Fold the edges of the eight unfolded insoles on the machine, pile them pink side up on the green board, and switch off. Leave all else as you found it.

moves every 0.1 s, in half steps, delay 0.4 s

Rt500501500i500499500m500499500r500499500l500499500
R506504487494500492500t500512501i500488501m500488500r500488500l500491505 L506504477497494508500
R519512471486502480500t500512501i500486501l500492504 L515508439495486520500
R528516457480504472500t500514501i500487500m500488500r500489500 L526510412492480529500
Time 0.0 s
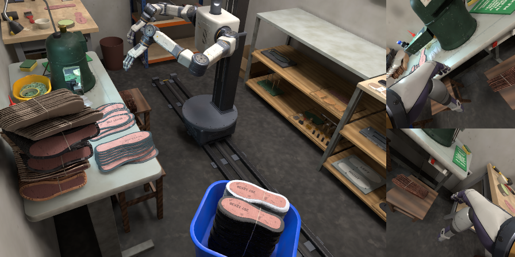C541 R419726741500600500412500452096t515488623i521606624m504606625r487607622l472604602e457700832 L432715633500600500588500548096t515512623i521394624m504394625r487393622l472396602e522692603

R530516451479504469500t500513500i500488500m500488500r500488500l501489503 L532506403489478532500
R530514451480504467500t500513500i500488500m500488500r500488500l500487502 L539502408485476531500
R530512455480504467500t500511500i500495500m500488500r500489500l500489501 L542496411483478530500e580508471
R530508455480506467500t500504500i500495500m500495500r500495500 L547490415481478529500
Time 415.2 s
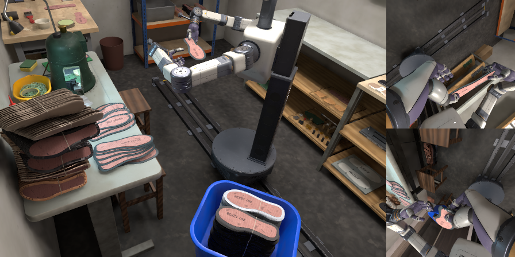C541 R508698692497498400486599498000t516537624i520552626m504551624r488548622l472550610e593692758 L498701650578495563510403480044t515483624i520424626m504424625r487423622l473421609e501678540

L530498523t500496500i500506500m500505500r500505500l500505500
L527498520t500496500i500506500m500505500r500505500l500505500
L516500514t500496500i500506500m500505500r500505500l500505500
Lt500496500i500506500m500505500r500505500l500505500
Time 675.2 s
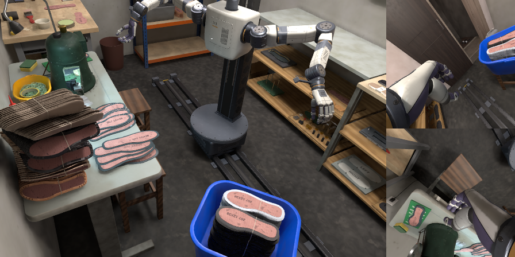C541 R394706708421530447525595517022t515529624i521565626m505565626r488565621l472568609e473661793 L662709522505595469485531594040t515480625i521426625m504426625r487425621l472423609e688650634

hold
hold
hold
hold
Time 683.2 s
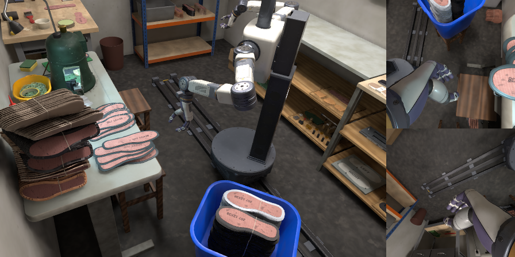C541 R569705801426530560524595481022t515529624i521565626m505565626r488565621l472568609e673661752 L495739532436576489428445542040t515480625i521426625m504426625r487425621l472423609e564666498

L442492484477446572500
L432490487481454580500
L429490492485462579500
L453494496492478552500
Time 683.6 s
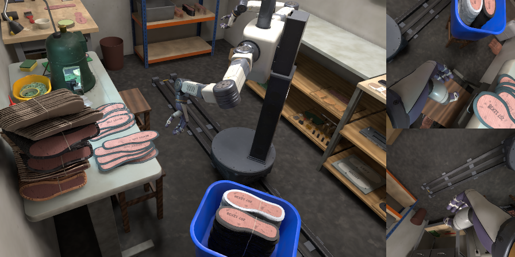C541 R569705801426530560524595481022t515529624i521565626m505565626r488565621l472568609e673661752 L489740526436545438435425513040t515480625i521426625m504426625r487425621l472423609e543669503

L480498497
hold
hold
hold
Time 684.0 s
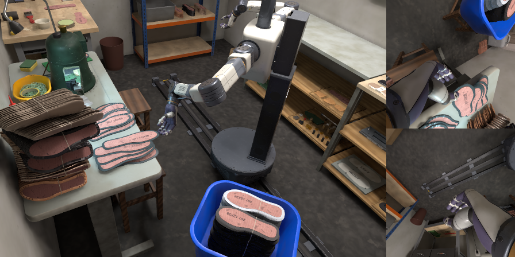C541 R569705801426530560524595481022t515529624i521565626m505565626r488565621l472568609e673661752 L478737523444508417473404510040t515480625i521426625m504426625r487425621l472423609e533671508

L499500502500500500500
hold
L500500500
hold
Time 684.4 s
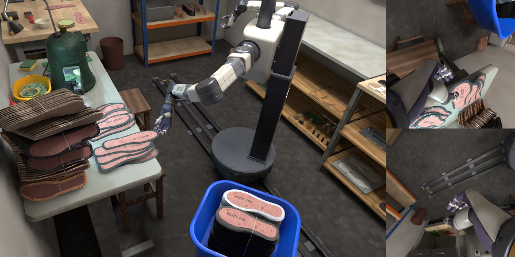C541 R569705801426530560524595481022t515529624i521565626m505565626r488565621l472568609e673661752 L476737522447501415482402510040t515480625i521426625m504426625r487425621l472423609e531671509

L498500495t500493500i500504500m500505500r500505500l500505500
L489502482
L480502467t500494500i500504500m500505500r500505500l500505500
L475502462t500495500i500504500m500505500r500505500l500505500
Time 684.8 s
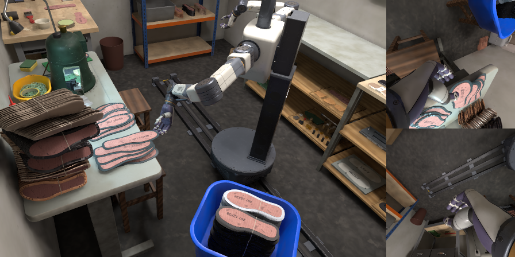C541 R569705801426530560524595481022t515529624i521565626m505565626r488565621l472568609e673661752 L476737522447501415482402510040t515480625i521426625m504426625r487425621l472423609e531671509

L476502464t500495500i500504500m500505500r500505500l500505500
L481500468t500495500i500504500m500505500r500505500l500505500
L484500473t500495500i500504500m500505500r500505500l500505500
L489500483t500495500i500504500m500505500r500505500l500505500
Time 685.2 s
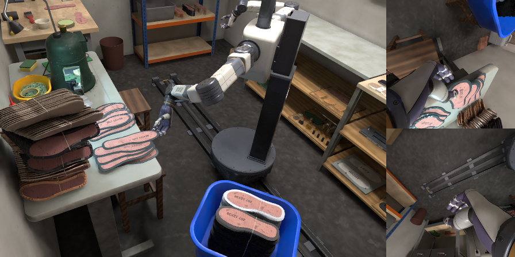C541 R569705801426530560524595481022t515529624i521565626m505565626r488565621l472568609e673661752 L473737518447501415482402510028t515473625i521430625m504431625r487430621l472429609e533671508

L496500494501500498500t499495500i500504500m500505500r500505500l500505500
Lt499495500i500504500m500505500r500505500l500505500
Lt500494500i500504500m500505500r500505500l500505500
Lt500494499i500505500m500505500r500505500l500505500
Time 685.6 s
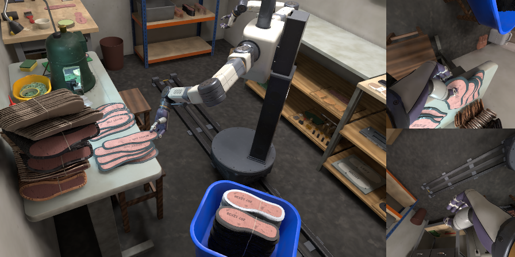C541 R569705801426530560524595481022t515529624i521565626m505565626r488565621l472568609e673661752 L469737513447501415482402510017t516468625i521435625m504437625r487436622l472434609e534670508

Lt500499499i500505500m500505500r500505500l501505500
Li500505500m500503500r500505500l501505500
Li500505500m500500499
Li500505500
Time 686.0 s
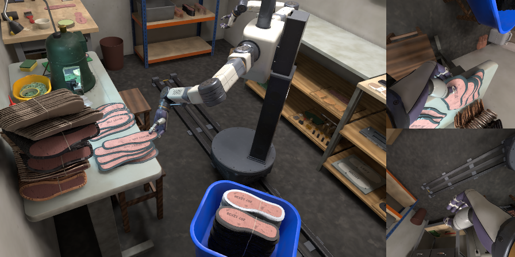C541 R569705801426530560524595481022t515529624i521565626m505565626r488565621l472568609e673661752 L469737512447502415481402510005t515462625i521441625m504444625r487443622l472442609e534670507

Lt501494498i500501499m500502499r500504500l500503500
Lt501488496i500503498m500504499
Lt501484495i499505497m500505499r501503499
Lr501503499
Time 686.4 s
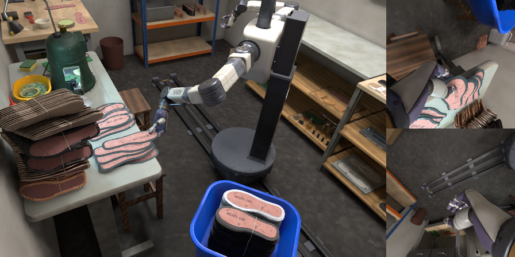C541 R569705801426530560524595481022t515529624i521565626m505565626r488565621l472568609e673661752 L469737512447502415481402510002t515463625i521446626m504446625r487448622l473447609e534670507

Lt501487495i499506497
Li500507497m501504498r501503498
hold
Lt501487496
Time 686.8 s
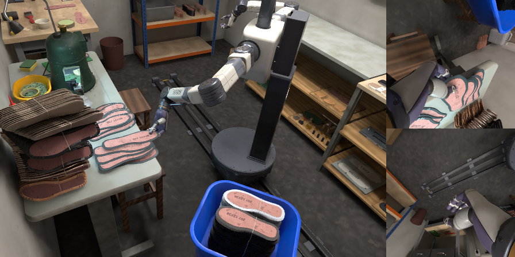C541 R569705801426530560524595481022t515529624i521565626m505565626r488565621l472568609e673661752 L469737512447502415481402510000t515461624i521446625m504448625r487450622l473450609e534670507

hold
Lt500487496r500501499
hold
hold
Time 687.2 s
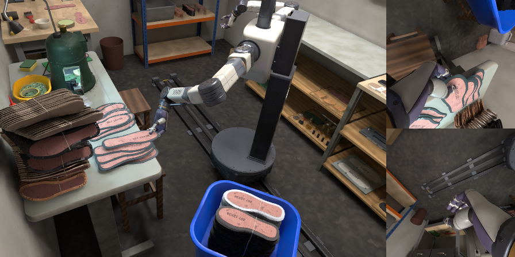C541 R569705801426530560524595481022t515529624i521565626m505565626r488565621l472568609e673661752 L469737512447502415481402510000t515461624i521446625m504448625r488450622l473450609e534670507

hold
L499474508
L497446516
L491424526
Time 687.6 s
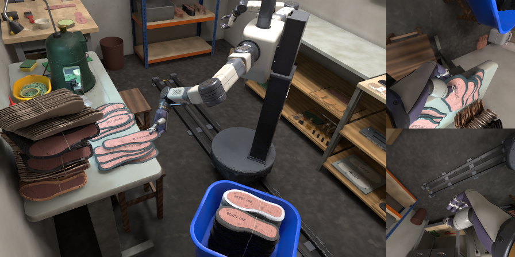C541 R569705801426530560524595481022t515529624i521565626m505565626r488565621l472568609e673661752 L469737512447502415481402510000t515461624i521446625m504448625r487450622l473450609e534670507

L482420534
L467418541499502502500
L453420543
Re501500498 L437430542501504503500e457490527
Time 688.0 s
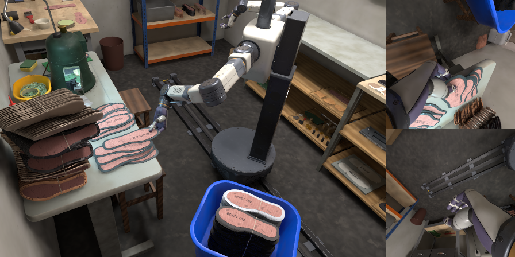C541 R569705801426530560524595481022t515529624i521565626m505565626r488565621l472568609e673661752 L469730514447502415481402509000t515461624i521446625m504448625r487450621l473450609e536669507

L425444539501506504500i499506498m500504498e446490532
L411454537500510506500e445490536
L405462535500512506500e446492540
L402462533500512506500e449490544
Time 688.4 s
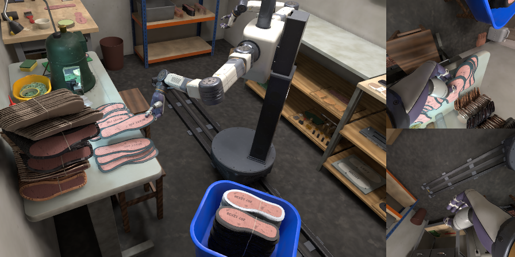C541 R569705801426530560524595481022t515529624i521565626m505565626r488565621l472568609e674661752 L461714522446502416482402509000t515461624i521446625m504448625r487450621l473450609e530669510

L402464533500512506500e448490547
L402464533500512506500e449488550
L407466531500512506500
L440478521501508504500
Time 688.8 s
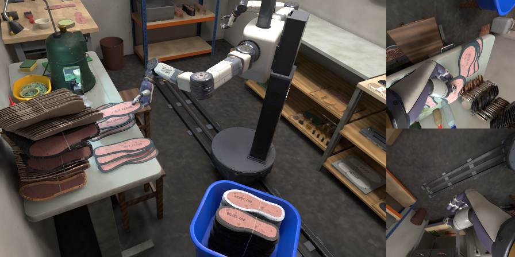C541 R569705801426530560524595481022t515529624i521565626m505565626r488565621l472568609e673661752 L443705529441501419486401510000t515461624i520446625m504448625r487450621l473450609e519666518

L476492509
hold
hold
Li500506498r500500501
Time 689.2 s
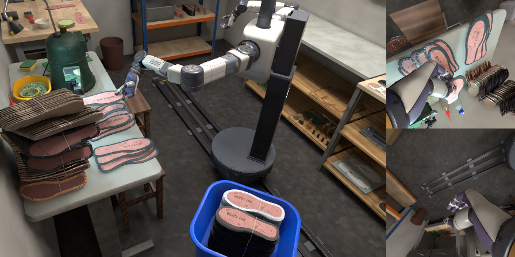C541 R569706801426530560524595481022t515529624i521565626m505565626r488565621l472568609e673662752 L426699535436498423490401510000t515461624i520446625m504448625r487450621l473450609e512665525

hold
hold
Lt500487495m500505498r500502499
hold
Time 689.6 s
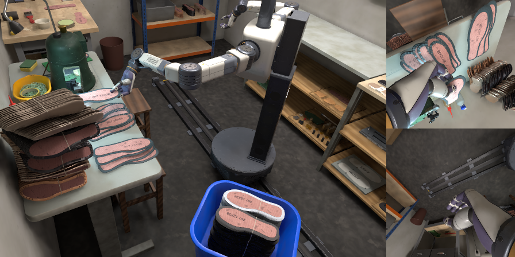C541 R569705801426530560524595481022t515529624i521565626m505565626r488565621l472568609e673662752 L423697536434498424491401510000t515461624i520446625m504448625r487450621l473450609e511664527

hold
hold
hold
hold
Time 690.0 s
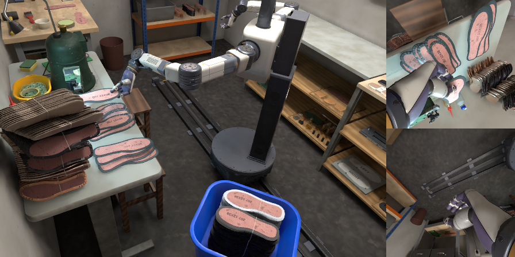C541 R569705801426530560524595481022t515529624i521565626m505565626r488565621l472568609e673662752 L423698536434498425491401510000t515461624i521446625m504448625r487450622l473450609e511664527

L499500502
hold
hold
hold
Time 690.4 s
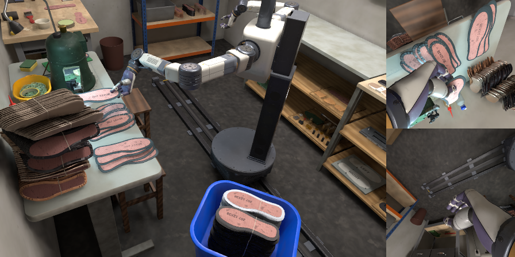C541 R569705801426530560524595481022t515529624i521565626m505565626r488565621l472568609e674662752 L423698536434498425491401510000t515461624i521446625m504449625r487451622l473450609e511664527

hold
hold
hold
hold
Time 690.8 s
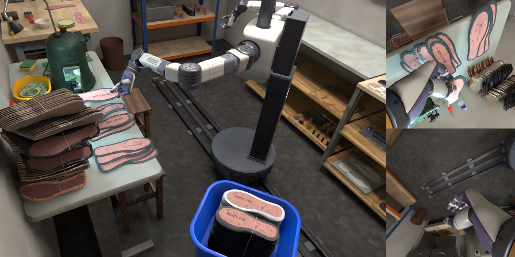C541 R569705801426530560524595481022t515529624i521565626m505565626r488565621l472568609e674662752 L423698537434498425491401510000t515461624i521446625m504449625r487451622l473450609e511664527

hold
hold
hold
hold
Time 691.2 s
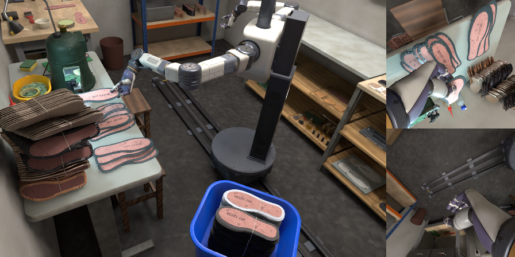C541 R569705801426530560524595481022t515529624i521565626m505565626r488565621l472568609e674662752 L423698537434498425491401510000t515461624i521446625m504449625r487451622l473450609e511664527

Lt499487495
hold
hold
hold
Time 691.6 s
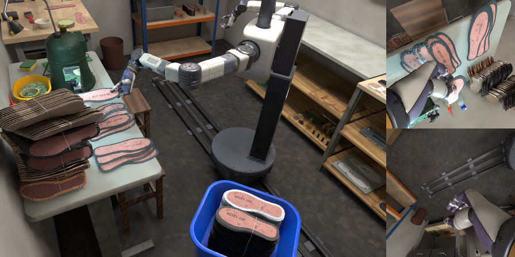C541 R569705801426530560524595481022t515529624i521565626m505565626r488565621l472568609e673662752 L423698537434498425491401510000t515461624i521446625m504449625r487451622l473450609e511664527

hold
hold
hold
hold
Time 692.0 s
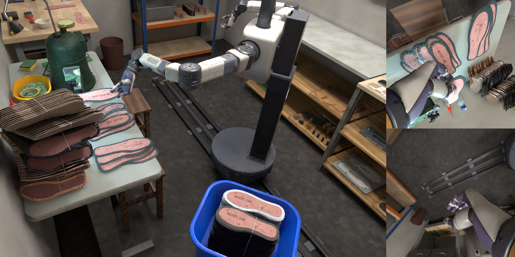C541 R569705801426530560524595481022t515529624i521565626m505565626r488565621l472568609e673662752 L423698537434498425491401510000t515462624i521446625m504449625r487451622l473450609e511664527

hold
hold
L480502502495506502500
L461504503489514507500
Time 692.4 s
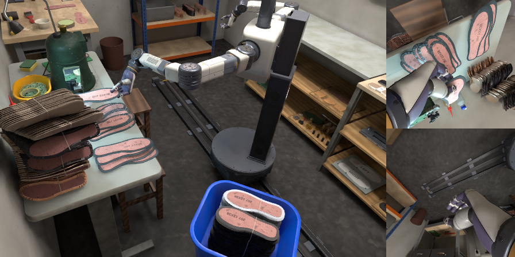C541 R569705801426530560524595481022t515529624i521565626m505565626r488565621l472568609e673662752 L423698537434498425491401510000t515462624i521446625m504449625r487451622l473450609e511664527

L447506505487518508500
L449504506487518508500
L465504515492512506500
L485504520
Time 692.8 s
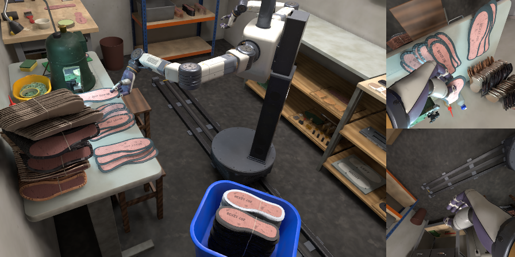C541 R569705801426530560524595481022t515529624i521565626m505565626r488565621l472568609e673662752 L422698537434497425492401511000t515462624i521446625m504449625r487451622l473450609e510665527

L496504518
L499506510t499487495i500505498m501505497
L498506506
L498504506
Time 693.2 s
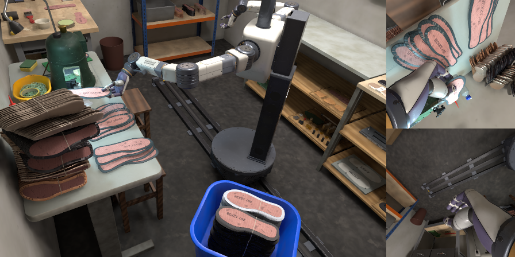C541 R569705801426530560524595481022t515529624i521565626m505565626r488565621l472568609e673662752 L412698538426488433498402520000t515462624i521446625m504449625r487451622l473450609e508666530

L499502508
L499500510
L498500512
L496500511
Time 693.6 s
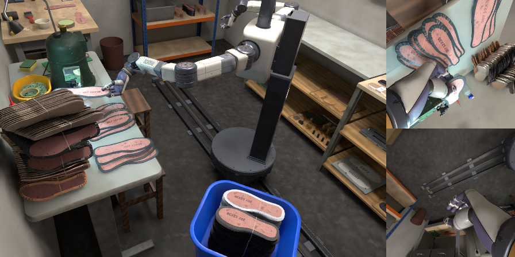C541 R569705801426530560524595481022t515529624i521565626m505565626r488565621l472568609e673662752 L411699541426487434499402520000t515462624i521446625m504449624r487451621l473450609e506666532

L496500511
L497500509
L499502510500502500500
L499502510
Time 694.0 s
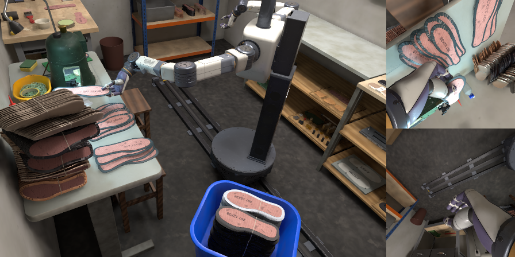C541 R569705801426530560524595481022t515529624i521565626m505565626r488565621l472568609e673662752 L411699543426487434499402520000t515462624i521446625m504449624r487451621l473450609e505666533

L507500511500502500500
L514500509
L520502509
L520500509500498500500
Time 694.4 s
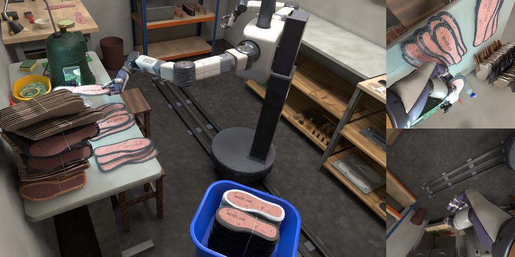C541 R569705801426530560524595481022t515529624i521565626m505565626r488565621l472568609e673662752 L410699545426487434499402520000t515462624i521446625m504449624r487451621l473450609e505666535

L520500509i500504499r501502499
L519498507
L520502503500502500500
L520500498500504500500
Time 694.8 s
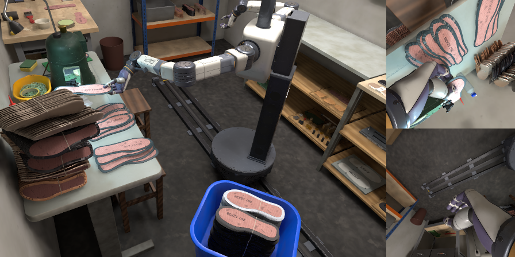C541 R569705801426530560524595481022t515529624i521565626m505565626r488565621l472568609e674662752 L412699547425487435499402520000t515462624i521446625m504449624r487451621l473450609e505666534

L521502495500508500500
L519500488500510500500
L521502482500514500500
L525500477500516500500
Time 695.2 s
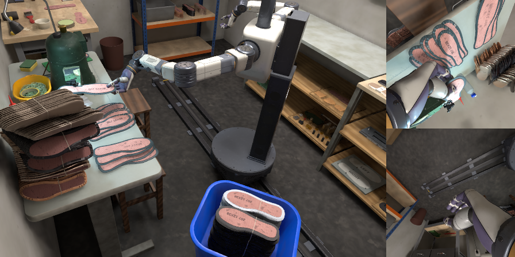C541 R569706801426530560524595481022t515529624i521565626m505565626r488565621l472568609e674662752 L416699548426487434499402520000t515462624i521446625m504449624r488452621l473450609e506666533

L527498471500518500500t503486495m500504498r500501500
L524498468500518500500
L517500464500520500500
L513500458500524500500
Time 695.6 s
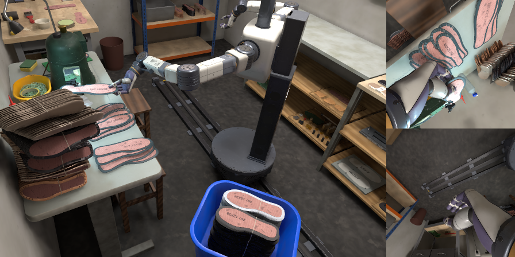C541 R569706801426530560524595481022t515529624i521565626m505565626r488565621l472568609e674662752 L420700546420488441500402520000t512462624i521446625m504449624r488452621l473450609e512667525

L510500453500528500500
L506500445500530500500
L502500446500530500500t504486496i499505498r500502499
L498502444500530500500
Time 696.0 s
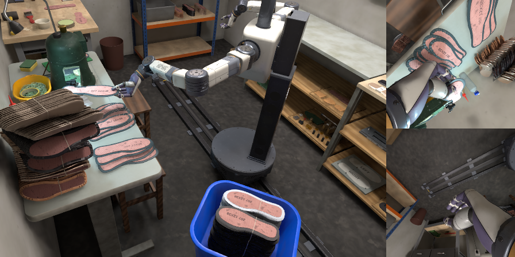C541 R569706801426530560524595481022t515529624i521565626m505565626r488565621l472568609e674662752 L423700540413488452503402520000t513462624i522446625m504449624r488451622l473450609e523667515

L493500447500530500500
L491500446500530500500
L490500456500526500500
L492502463500522500500
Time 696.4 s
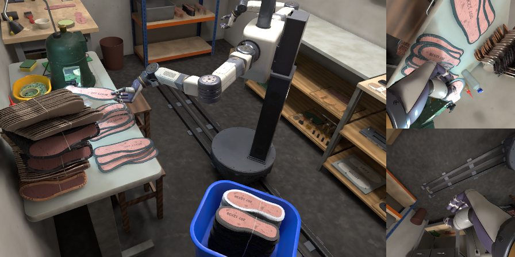C541 R569705801426530560524595481022t515529624i521565626m505565626r488565621l472568609e674662752 L424700532406488468506402519000t513462624i521446625m504449624r488452622l473450609e533668508

L491500471500518500500e519506494
Re500494500 L489500471500516500500e517508493
L488500473500516500500
L488500473500516500500
